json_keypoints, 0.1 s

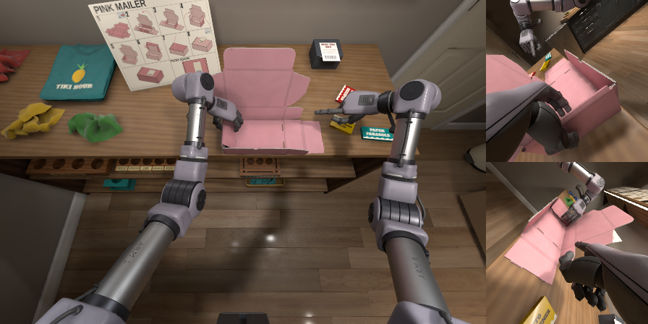R 620 -359 954, 31 3 -95, 21 97 10, 0, tips 42 84 85, 31 146 94, 5 27 84, -10 25 74, -24 25 73. L 603 59 902, 1 -1 -100, 2 100 -1, 39, tips 15 -23 124, 23 -76 125, 5 -77 125, -13 -74 122, -37 -88 109. Base. Head 0 69. Camera 216 0 1526, 36 0 -93, 0 -100 0
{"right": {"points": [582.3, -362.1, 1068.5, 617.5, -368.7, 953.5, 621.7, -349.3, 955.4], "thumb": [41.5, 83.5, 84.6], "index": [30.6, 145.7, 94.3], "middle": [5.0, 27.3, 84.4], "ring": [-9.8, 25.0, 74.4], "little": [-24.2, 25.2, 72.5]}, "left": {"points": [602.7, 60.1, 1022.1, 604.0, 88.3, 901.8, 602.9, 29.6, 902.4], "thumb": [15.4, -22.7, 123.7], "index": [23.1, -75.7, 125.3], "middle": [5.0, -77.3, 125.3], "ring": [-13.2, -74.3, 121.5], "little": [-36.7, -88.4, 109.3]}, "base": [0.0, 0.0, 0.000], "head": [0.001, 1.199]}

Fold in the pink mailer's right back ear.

{"right": {"points": [611.6, -379.9, 1031.9, 648.7, -387.9, 917.6, 653.1, -368.4, 919.5], "thumb": [41.3, 83.6, 84.6], "index": [31.1, 145.8, 94.2], "middle": [5.0, 28.3, 79.4], "ring": [-9.8, 27.0, 70.4], "little": [-24.2, 26.1, 69.5]}, "left": {"points": [601.2, 61.2, 1017.2, 601.8, 83.1, 897.2, 600.9, 39.2, 897.2], "thumb": [16.0, -27.7, 122.8], "index": [23.1, -71.9, 125.2], "middle": [5.0, -75.4, 125.2], "ring": [-13.3, -74.6, 121.9], "little": [-36.3, -87.8, 109.0]}, "base": [-0.1, -0.1, 0.000]}
